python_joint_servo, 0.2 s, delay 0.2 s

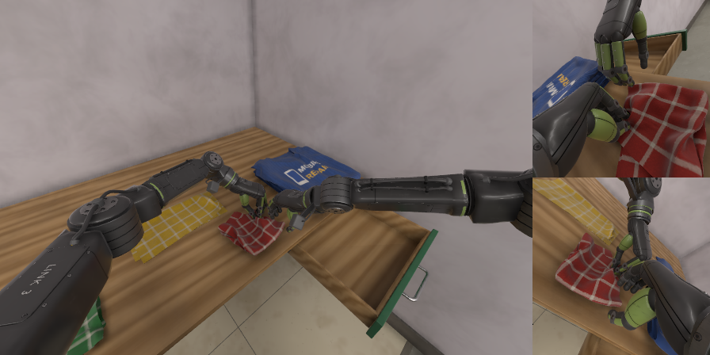R joints 101 36 -114 105 62 -31 44, 520 -45 836, 11 11 -99, 71 69 15, 46, tips 15 16 124, 21 77 125, 4 77 125, -12 78 121, -28 80 109. L joints 80 14 -89 40 132 -70 -68, 579 28 802, -18 -18 -97, -10 98 -17, 0, tips 15 -36 124, 21 -51 126, 4 -48 126, -13 -47 122, -28 -49 109. Torso joints 311. Base. Head 0 36. Camera 111 0 1295, 81 0 -59, 0 -100 0
right.servo_j([1.757, 0.637, -1.997, 1.834, 1.086, -0.533, 0.763])
right.gripper.move(0.046)
right.move_thumb(0.015, 0.016, 0.124)
right.move_index(0.021, 0.077, 0.125)
right.move_middle(0.004, 0.077, 0.125)
right.move_ring(-0.012, 0.078, 0.121)
right.move_little(-0.028, 0.080, 0.109)
left.servo_j([1.395, 0.246, -1.546, 0.698, 2.311, -1.220, -1.179])
left.gripper.move(0.000)
left.move_thumb(0.015, -0.036, 0.124)
left.move_index(0.021, -0.051, 0.126)
left.move_middle(0.004, -0.048, 0.126)
left.move_ring(-0.013, -0.047, 0.122)
left.move_little(-0.028, -0.049, 0.109)
torso.move(0.311)
base.move(0.000, 0.000, 0.000)
head.move(0.000, 0.628)

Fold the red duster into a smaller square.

right.servo_j([1.781, 0.618, -2.055, 1.764, 1.309, -0.406, 0.477])
left.servo_j([1.394, 0.246, -1.546, 0.698, 2.310, -1.219, -1.180])
left.move_thumb(0.020, -0.078, 0.101)
left.move_index(0.018, -0.026, 0.113)
left.move_middle(0.005, -0.035, 0.119)
head.move(0.000, 0.630)
